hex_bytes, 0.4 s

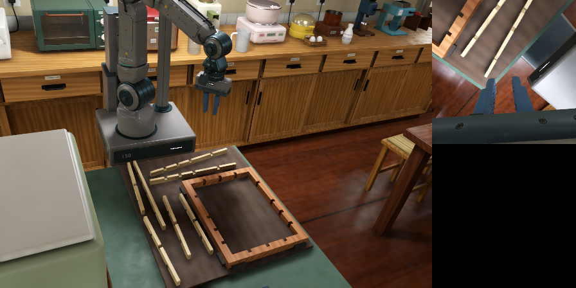R 52 617 1102, 0 100 1, -94 0 33, 23. Base. Camera 1627, 7 56 82, 99 -12 0

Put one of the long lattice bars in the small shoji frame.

A218DCCAE7FD80AD30C99800800800
